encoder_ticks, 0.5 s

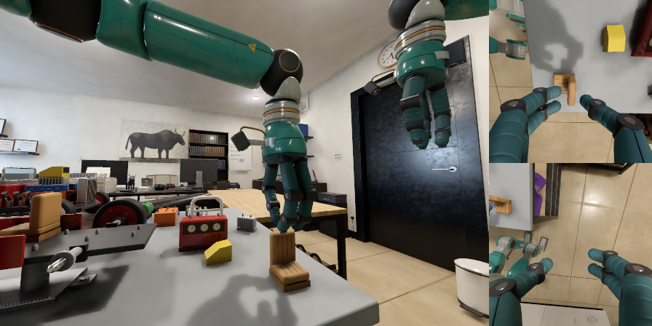R joints 126 105 -67 117 117 -106 115, 392 -349 216, 0 0 -100, 35 -94 0, 48, tips 0 -33 145, 12 32 147, -12 32 147. L joints 140 26 -91 88 -68 78 97, 428 -114 87, 0 0 -100, 99 15 0, 24, tips 0 21 145, 12 -20 147, -12 -20 147. Torso joints 354. Base. Camera 178 -14 154, 99 -16 7, -16 -99 0
3478,3246,1282,3384,3379,841,3355,48,0,-33,145,12,32,147,-12,32,147,3639,2342,1016,3053,1273,2938,3153,24,0,21,145,12,-20,147,-12,-20,147,354,0,0,2048

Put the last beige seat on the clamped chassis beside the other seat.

3478,3246,1282,3384,3379,841,3355,48,0,-33,145,12,32,146,-12,32,146,3638,2338,1016,3048,1270,2936,3147,25,0,22,145,12,-20,147,-12,-20,147,354,0,0,2048
